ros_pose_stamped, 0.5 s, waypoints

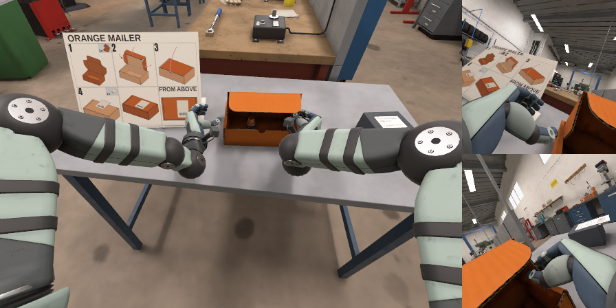R 687 -129 105, 92 36 -13, 38 -92 13, 0, tips 12 28 104, 18 41 105, 4 40 104, -10 39 102. L 649 138 108, 86 -48 -20, -51 -81 -29, 43, tips 12 -8 104, 18 -64 105, 3 -64 105, -10 -63 102. Base. Camera 134 11 495, 67 8 -73, 13 -99 0
right_pose: {position: {x: 0.6867, y: -0.1287, z: 0.1054}, orientation: {x: -0.729, y: -0.188, z: -0.654, w: 0.079}}
right_gripper: {position: 0.0000}
right_thumb: {thumb_x: 0.0119, thumb_y: 0.0284, thumb_z: 0.1043}
right_index: {index_x: 0.0178, index_y: 0.0407, index_z: 0.1051}
right_middle: {middle_x: 0.0036, middle_y: 0.0401, middle_z: 0.1037}
right_ring: {ring_x: -0.0101, ring_y: 0.0386, ring_z: 0.1017}
left_pose: {position: {x: 0.6488, y: 0.1377, z: 0.1078}, orientation: {x: 0.712, y: -0.303, z: 0.630, w: 0.066}}
left_gripper: {position: 0.0433}
left_thumb: {thumb_x: 0.0119, thumb_y: -0.0085, thumb_z: 0.1039}
left_index: {index_x: 0.0176, index_y: -0.0645, index_z: 0.1052}
left_middle: {middle_x: 0.0032, middle_y: -0.0643, middle_z: 0.1054}
left_ring: {ring_x: -0.0100, ring_y: -0.0631, ring_z: 0.1023}
base: {forward: 0.0000, left: 0.0000, turn_left: 0.000}

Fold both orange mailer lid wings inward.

right_pose: {position: {x: 0.6856, y: -0.1287, z: 0.1049}, orientation: {x: -0.731, y: -0.186, z: -0.652, w: 0.079}}
right_thumb: {thumb_x: 0.0101, thumb_y: 0.0391, thumb_z: 0.1007}
right_index: {index_x: 0.0171, index_y: 0.0335, index_z: 0.1017}
right_middle: {middle_x: 0.0028, middle_y: 0.0400, middle_z: 0.1037}
right_ring: {ring_x: -0.0100, ring_y: 0.0384, ring_z: 0.1016}
left_pose: {position: {x: 0.6574, y: 0.1489, z: 0.1778}, orientation: {x: 0.693, y: -0.450, z: 0.562, w: 0.035}}
left_gripper: {position: 0.0434}
left_thumb: {thumb_x: 0.0129, thumb_y: -0.0115, thumb_z: 0.1049}
left_index: {index_x: 0.0179, index_y: -0.0670, index_z: 0.1053}
left_middle: {middle_x: 0.0033, middle_y: -0.0671, middle_z: 0.1054}
left_ring: {ring_x: -0.0100, ring_y: -0.0678, ring_z: 0.1018}
base: {forward: 0.0001, left: -0.0001, turn_left: 0.000}
